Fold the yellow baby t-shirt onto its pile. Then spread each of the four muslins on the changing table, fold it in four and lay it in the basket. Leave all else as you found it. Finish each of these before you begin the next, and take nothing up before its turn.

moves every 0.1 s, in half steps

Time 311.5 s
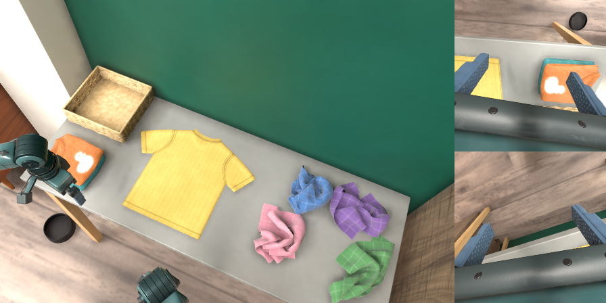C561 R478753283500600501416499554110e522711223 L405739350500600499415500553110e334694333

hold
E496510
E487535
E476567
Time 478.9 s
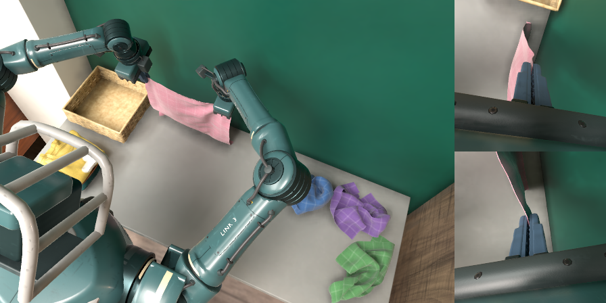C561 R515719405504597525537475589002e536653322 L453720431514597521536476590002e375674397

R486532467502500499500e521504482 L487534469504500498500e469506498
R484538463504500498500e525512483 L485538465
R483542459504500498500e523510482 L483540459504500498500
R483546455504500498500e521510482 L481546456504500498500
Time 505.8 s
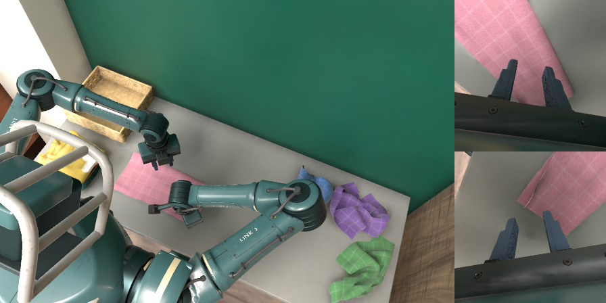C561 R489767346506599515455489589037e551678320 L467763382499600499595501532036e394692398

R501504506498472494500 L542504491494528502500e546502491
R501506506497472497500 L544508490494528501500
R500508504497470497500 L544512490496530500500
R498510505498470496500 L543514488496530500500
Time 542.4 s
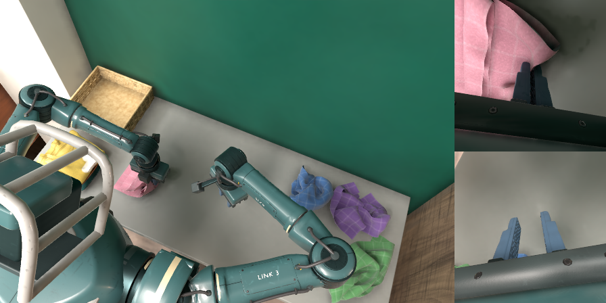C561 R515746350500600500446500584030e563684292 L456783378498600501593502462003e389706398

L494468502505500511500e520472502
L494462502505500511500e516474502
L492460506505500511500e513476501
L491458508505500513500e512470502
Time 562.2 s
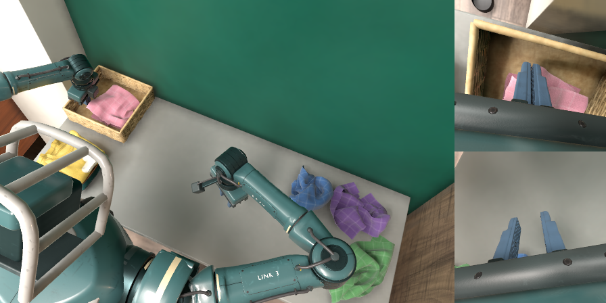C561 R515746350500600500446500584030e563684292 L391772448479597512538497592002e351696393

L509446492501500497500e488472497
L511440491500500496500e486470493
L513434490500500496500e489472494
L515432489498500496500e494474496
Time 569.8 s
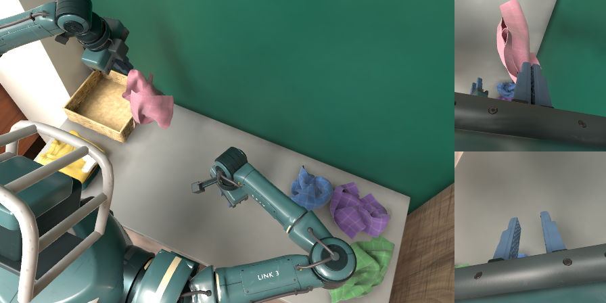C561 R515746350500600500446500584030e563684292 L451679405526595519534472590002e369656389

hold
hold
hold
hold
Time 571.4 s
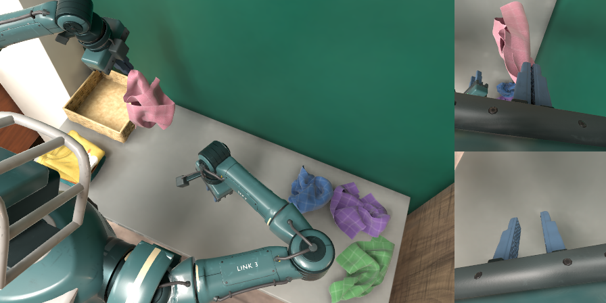C561 R505746354500600500446500584030e552684296 L451679405526595519534472590002e368654393

L522500491 B500513500
L521500493e516490496 B500511500
L517500493 B500509500
L510498493 B500506500
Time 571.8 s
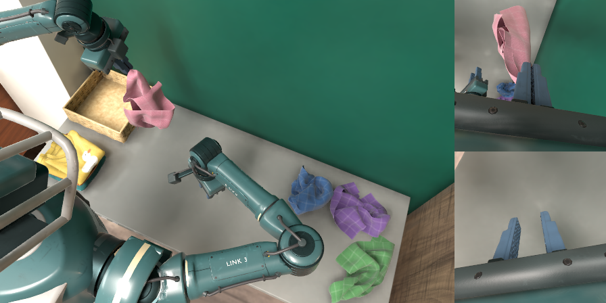C561 R500746356500600500446500584030e548684298 L451679406526595519534472590002e367653394

L506500498 B500503500
R500500500
L502500499
hold
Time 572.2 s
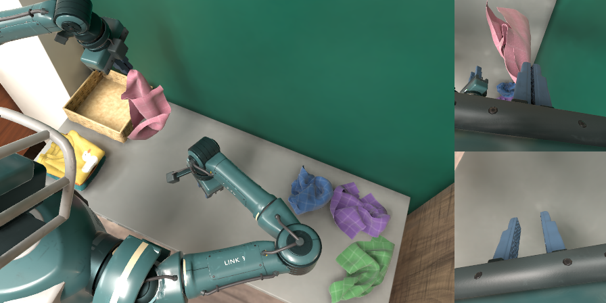C561 R500746356500600500446500584030e547684298 L451679406526595519534472590002e367652395

hold
hold
hold
hold
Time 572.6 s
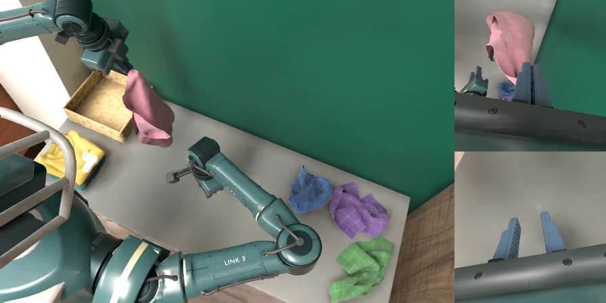C561 R500746356500600500446500584030e547684298 L451679406526595519534472590002e367652395

hold
hold
hold
hold
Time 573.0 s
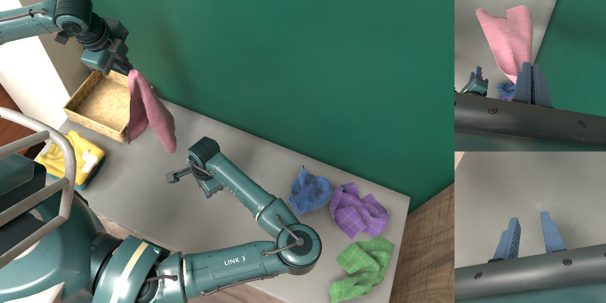C561 R500746356500600500446500584030e547684298 L451679406526595519534472590002e367652395

hold
hold
hold
hold
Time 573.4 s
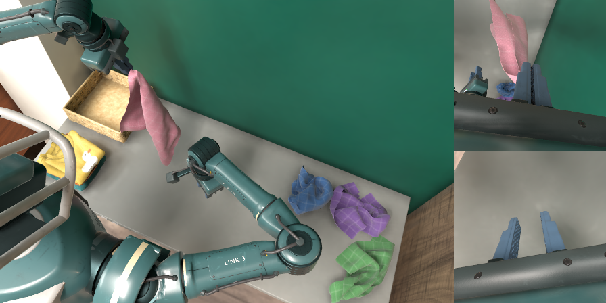C561 R500746356500600500446500584030e547684298 L451679406526595519534472590002e367652395

hold
hold
hold
hold
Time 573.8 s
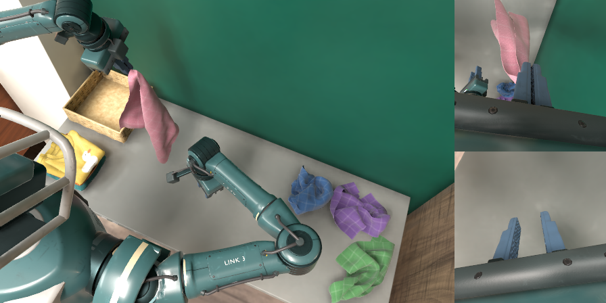C561 R500746356500600500446500584030e547684298 L451679406526595519534472590002e367652395

hold
hold
hold
hold
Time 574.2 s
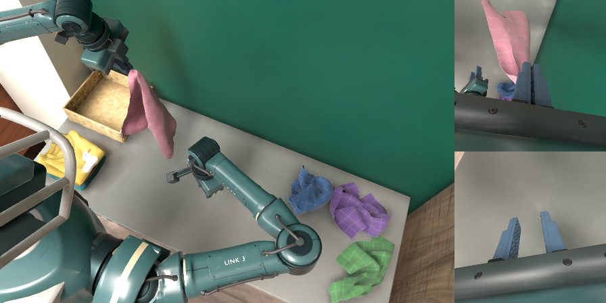C561 R500746356500600500446500584030e547684298 L451679406526595519534472590002e367652395

hold
hold
hold
hold
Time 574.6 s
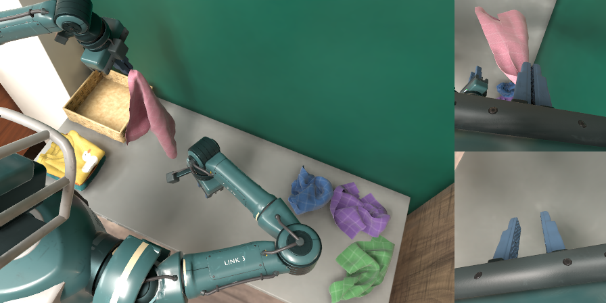C561 R500746356500600500446500584030e547684298 L451679406526595519534472590002e367652395

hold
hold
hold
hold
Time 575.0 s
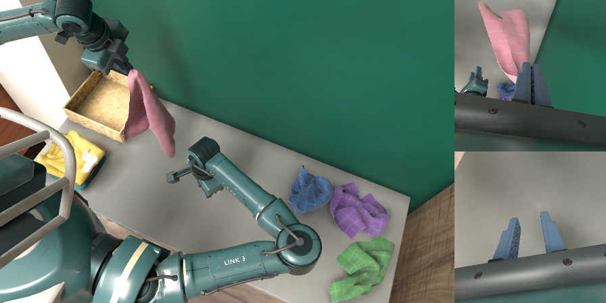C561 R500746356500600500446500584030e547684298 L451679406526595519534472590002e367652395

hold
hold
hold
hold
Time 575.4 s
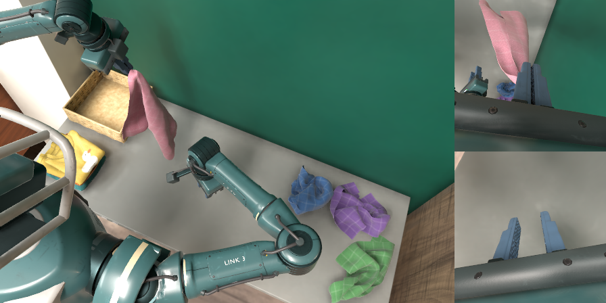C561 R500746356500600500446500584030e547684298 L451679406526595519534472590002e367652395

hold
hold
hold
hold
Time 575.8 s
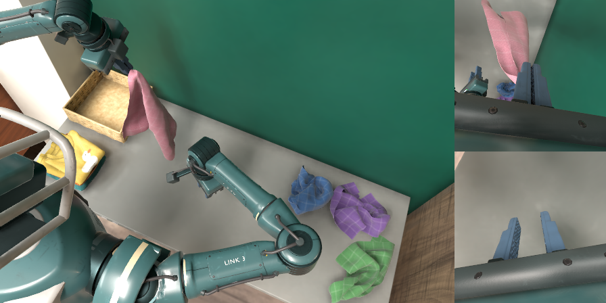C561 R500746356500600500446500584030e547684298 L451679406526595519534472590002e367652395

hold
hold
hold
hold
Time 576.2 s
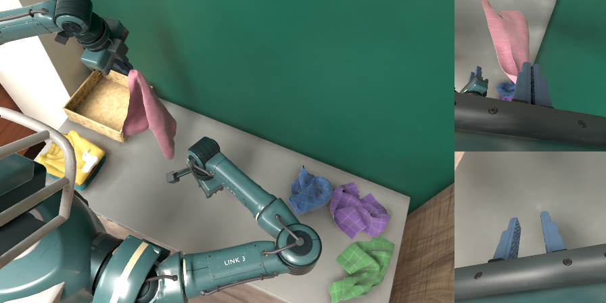C561 R500746356500600500446500584030e547684298 L451679406526595519534472590002e367652395

hold
hold
hold
hold
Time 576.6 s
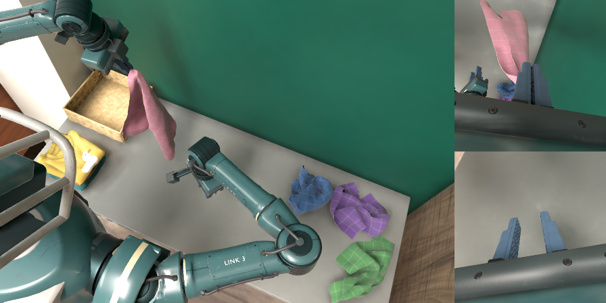C561 R500746356500600500446500584030e547684298 L451679406526595519534472590002e367652395

hold
hold
hold
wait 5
R498496501507510506500 L500500500497492499500
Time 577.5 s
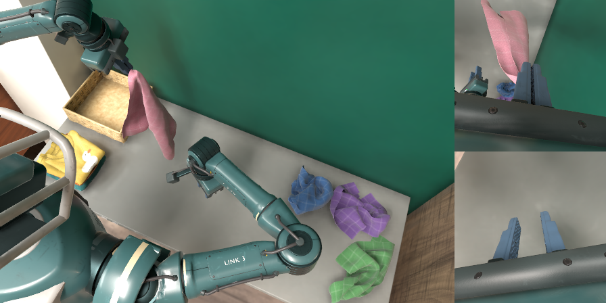C561 R500746356500600501446499584030e547684298 L451679406526595519534473590002e367652395

R496492502513520514500 L500500500496484500500
R497492503514524518500 L502500499496482500500
R495492504514524518500 L503500501496482500500
R493492505512522519500 L501500502496482500500
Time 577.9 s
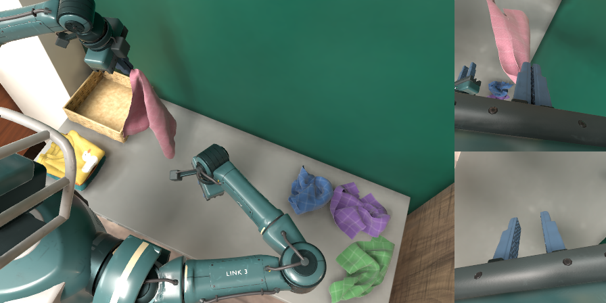C561 R499744357488598512463484592030e549686290 L452679406524595519521476595002e368652394

R493492505513522521500 L500500500496480500500
R493494505513522521500 L500500500496480500500
R492494506511522521500 L500498500496480500500
R491494508511522521500 L501498502495480498500
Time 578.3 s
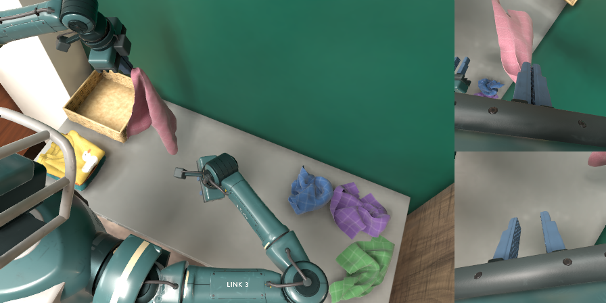C561 R497743358476594524482471594030e549688282 L452679406521596519506479598002e370651394

R492494508511522521500 L501500502497480497500
R492494508509522522500 L501500502497482499500
R491494508508520525500 L502500499496480500500
R491498508508518525500 L500500500496480500500e504490494
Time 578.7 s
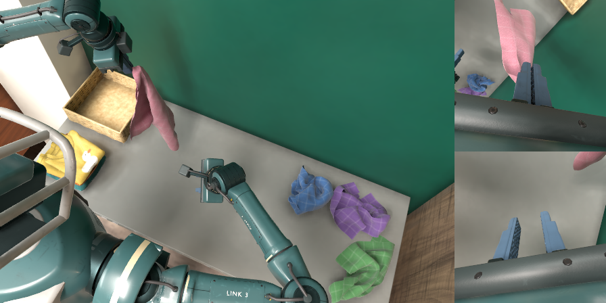C561 R495742360465587535503463593030e549691274 L452679406519596519491482598002e371650393

R491498508508520525500 L501500502496480500500
R490498507508520525500 L500500500495480498500
R488500507506518525500 L500500500497478497500
R489500509507516527500 L501500502497478499500
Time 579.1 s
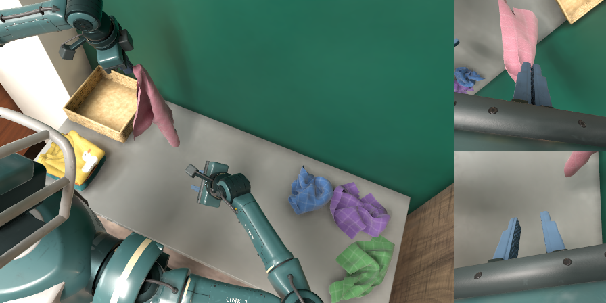C561 R493742362455577546523461589030e548692269 L452679406517597519476485596002e371649392

R489500511507516527500 L501500502496480500500
R488500512505516528500 L500500500496480500500
R486498513505516528500 L500500500497478499500
R486500513505514528500 L501500502497478499500
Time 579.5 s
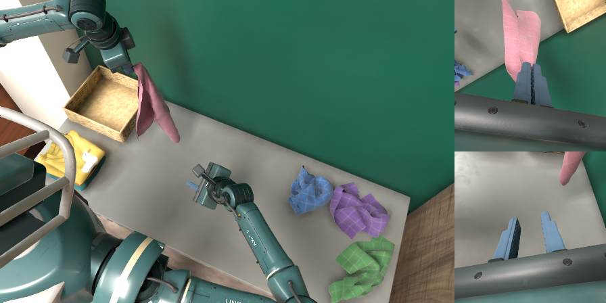C561 R490741365446564555542464583030e547694266 L452679406515597519461488591002e373648392

R486500513504514531500 L501498502497478499500
R484500513504512531500 L500500500497478497500
R482500514504512531500 L500500500497478497500e501492493
R482500514504510529500 L500500500497478499500
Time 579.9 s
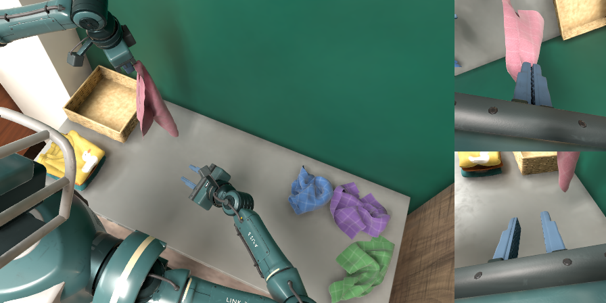C561 R487742368438548562557473578030e547695266 L452679407513597519446491584002e374647391

R483500516504510531500 L500500500497476499500
R481500517504510531500 L501500502497476499500
R481502517503508532500 L501500502497478499500
R482502519503506532500 L500500500497478499500
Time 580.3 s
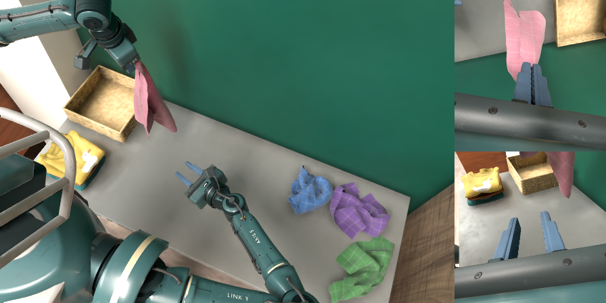C561 R483742371433532567566486573030e547699269 L452679407510598519432493573002e375646390

R480500519503506532503 L500500500497476499500
R478500520503506532500 L501500502497476499500
R479500518504506529500e496538517 L500500500499478498500
R488500512502504519500 L500500500499486498500
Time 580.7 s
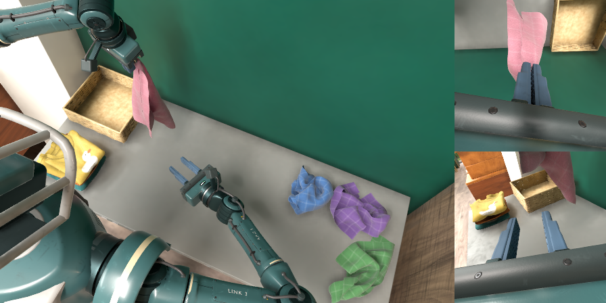C561 R478742375430515570571499570033e547707273 L452679407508598519421494561002e376645389

hold
R500500500501500502500
hold
hold
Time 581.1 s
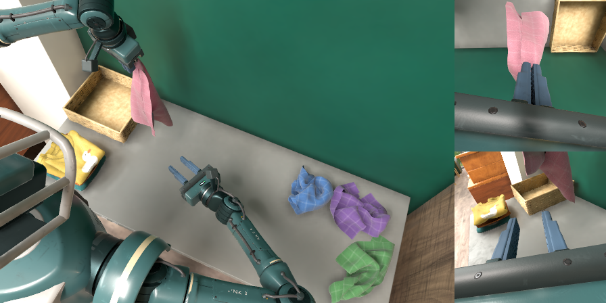C561 R478742375430514570571500570033e547708273 L452679407508598519420495560002e376645389

hold
hold
hold
hold
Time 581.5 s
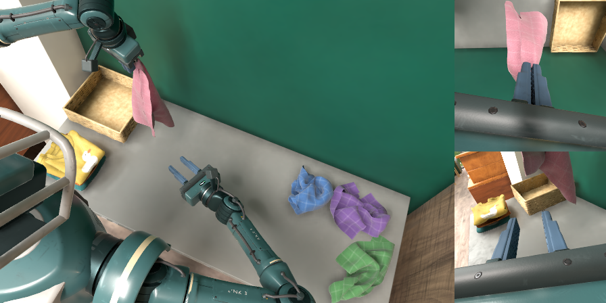C561 R478742375430514570571500570033e547708273 L452679407508598519420495560002e376645389

hold
hold
hold
hold
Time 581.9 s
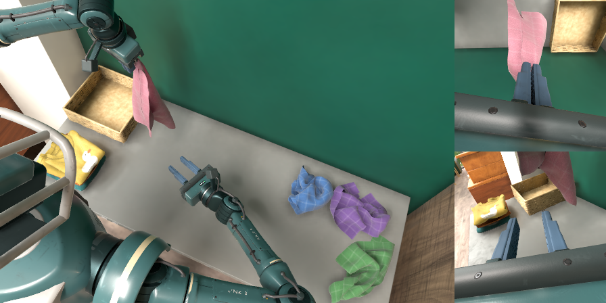C561 R478742375430514570571500570033e547708273 L452679407508598519420495560002e376645389

hold
hold
hold
hold
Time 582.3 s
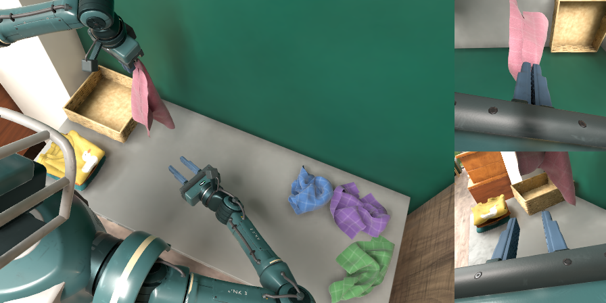C561 R478742375430514570571500570033e547708273 L452679407508598519420495560002e376645389

hold
hold
hold
hold
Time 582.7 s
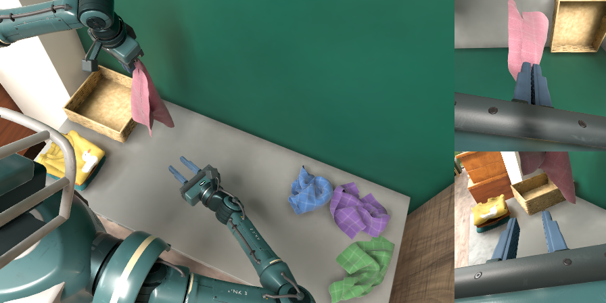C561 R478742375430514570571500570033e547708273 L452679407508598519420495560002e376645389

hold
hold
hold
hold
